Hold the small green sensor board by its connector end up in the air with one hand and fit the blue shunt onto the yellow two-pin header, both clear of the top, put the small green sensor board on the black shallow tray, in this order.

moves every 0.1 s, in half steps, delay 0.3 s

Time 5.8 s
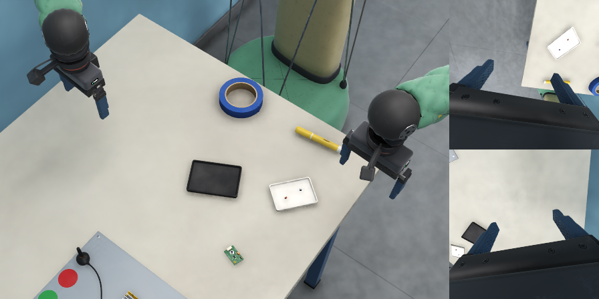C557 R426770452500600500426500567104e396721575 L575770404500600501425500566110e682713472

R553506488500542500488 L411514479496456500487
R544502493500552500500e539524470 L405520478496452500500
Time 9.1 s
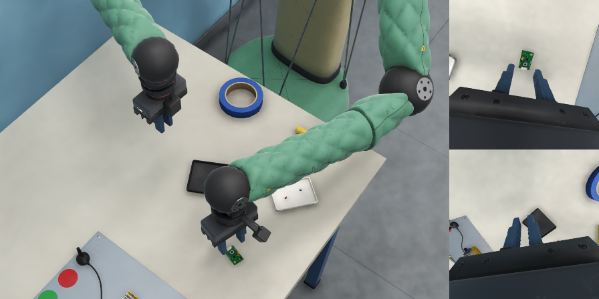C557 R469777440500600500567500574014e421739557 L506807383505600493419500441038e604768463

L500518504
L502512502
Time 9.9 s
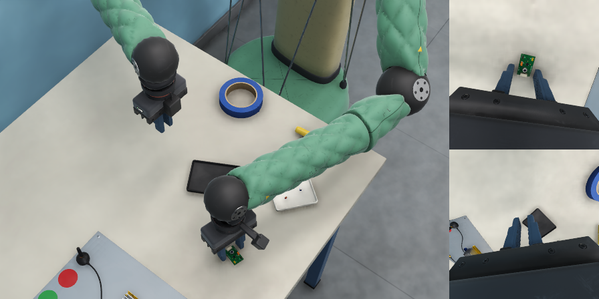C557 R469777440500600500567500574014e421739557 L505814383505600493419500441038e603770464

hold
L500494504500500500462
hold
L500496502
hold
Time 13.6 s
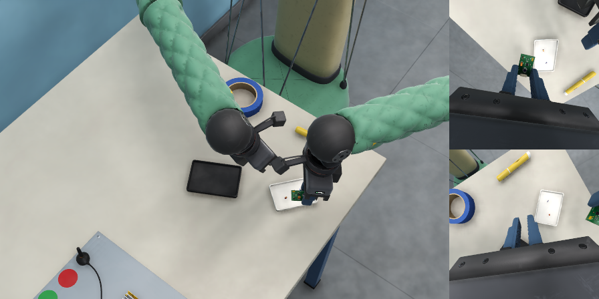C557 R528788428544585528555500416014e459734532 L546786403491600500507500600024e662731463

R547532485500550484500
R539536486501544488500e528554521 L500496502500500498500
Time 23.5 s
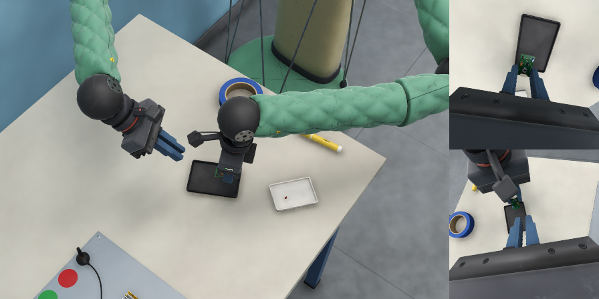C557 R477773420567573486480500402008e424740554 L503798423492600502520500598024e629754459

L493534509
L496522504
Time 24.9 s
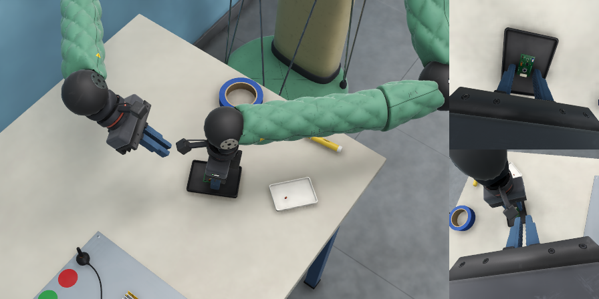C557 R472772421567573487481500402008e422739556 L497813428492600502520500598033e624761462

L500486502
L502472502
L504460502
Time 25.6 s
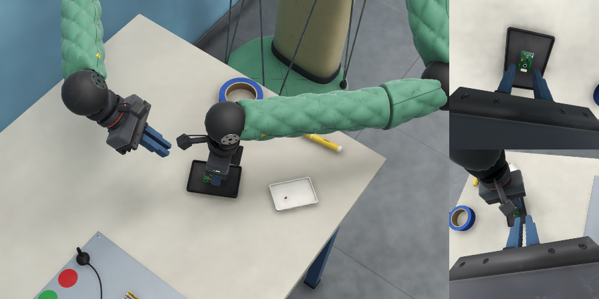C557 R472772421567573487481500402008e422739556 L498807428491600501520500598033e625760461

L516448498
L512466501
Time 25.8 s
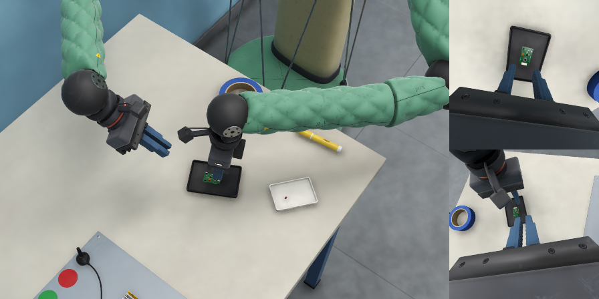C557 R472772421567573487481500402008e422739556 L499800427491600501520500598033e626757460

L504484504
hold
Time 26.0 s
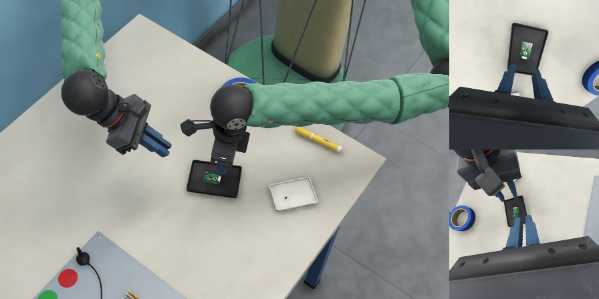C557 R472772421567573487481500402008e422739556 L501793427491600501520500598033e627754458

hold
hold
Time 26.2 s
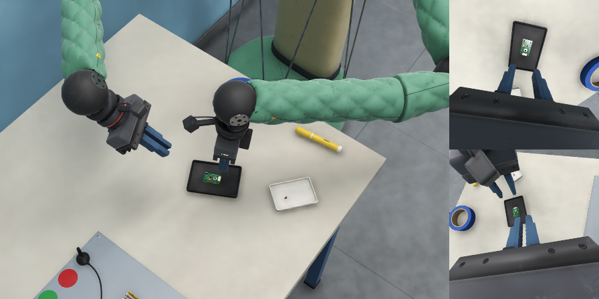C557 R472772421567573487480500402008e422739556 L502791427491600501520500598033e628753458

hold
hold
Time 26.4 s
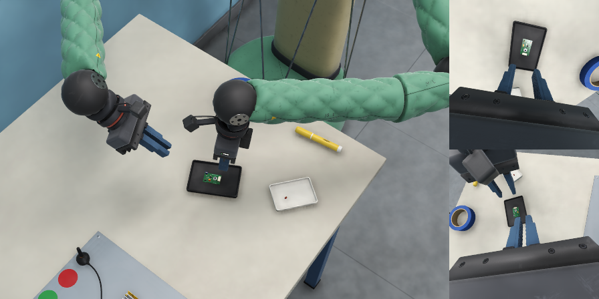C557 R472772421567573487481500402008e422739556 L502791427491600502520500598033e628753458

hold
L500496502
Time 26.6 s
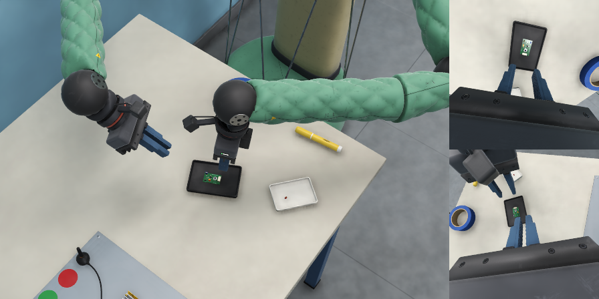C557 R472772421567573487481500402008e422739556 L502791427491600502520500598033e628753458

hold
hold
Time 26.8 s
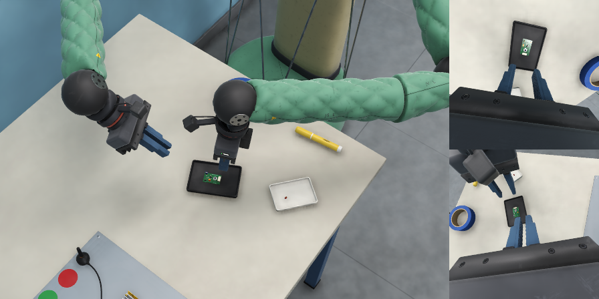C557 R472772421567573487481500402008e422739556 L502791427491600502520500598033e628753458

hold
hold
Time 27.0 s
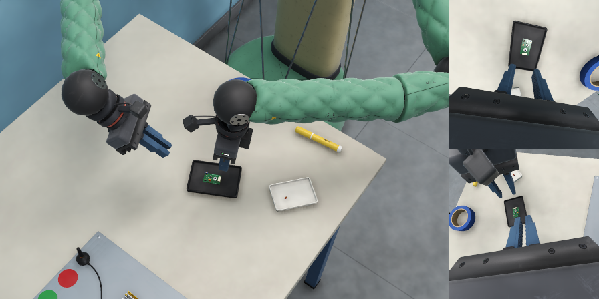C557 R472772421567573487481500402008e422739556 L502791427491600502520500598033e628753458

done
